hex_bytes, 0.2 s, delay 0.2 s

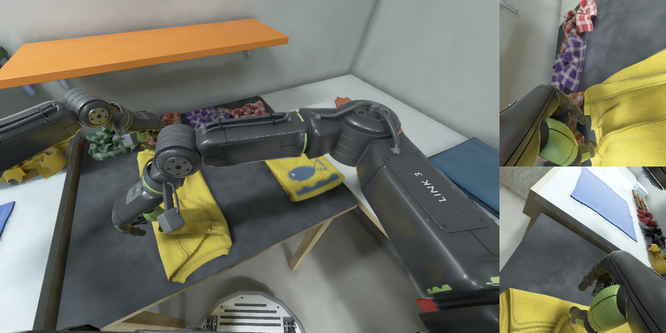R -210 399 170, -3 100 -1, -97 -3 -26, 14, tips 15 26 124, 15 66 125, 7 44 74, -10 40 66, -22 39 60. L -300 417 463, -20 97 17, -65 0 -76, 14, tips 15 -26 124, 15 -68 125, 6 -43 74, -10 -41 65, -21 -40 59. Base. Camera 472, 0 75 66, 100 0 0

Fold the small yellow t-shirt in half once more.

800800800800800800DC38008008008008008008008008008008008008008008007FC8037F9800800800D9D800800800800800800800800800800800800800800800800800800
